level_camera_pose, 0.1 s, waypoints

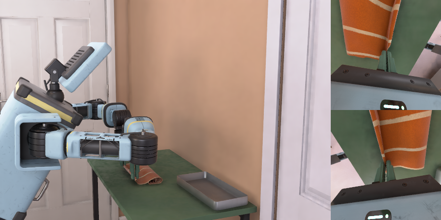R -126 546 1610, 0 100 0, 94 0 35, 6. L -192 546 1790, 1 100 -1, -95 1 -33, 2. Base. Camera 579, 0 17 99, 100 0 0
R469636653500600500594500535006 L452636698501600499405501467002 B500500500

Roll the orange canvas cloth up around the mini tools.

R469639652500600500594500534014 L452639698500600499406500467016 B499500500
